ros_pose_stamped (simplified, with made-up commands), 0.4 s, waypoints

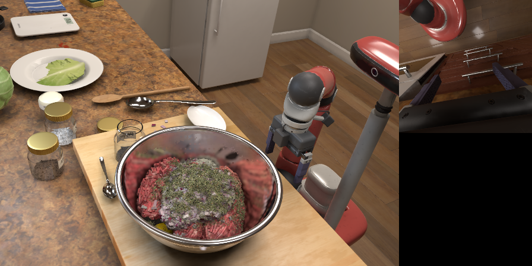R 282 168 896, 0 0 -100, 0 100 0, 110. Camera 882 704 1555, -42 -67 -61, -88 47 10
pose: {position: {x: 0.2819, y: 0.1676, z: 0.8959}, orientation: {x: 0.000, y: -1.000, z: 0.001, w: 0.000}}
gripper: {position: 0.1100}

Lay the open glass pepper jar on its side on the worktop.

pose: {position: {x: 0.2843, y: 0.1683, z: 0.9418}, orientation: {x: 0.026, y: -0.999, z: -0.006, w: -0.019}}
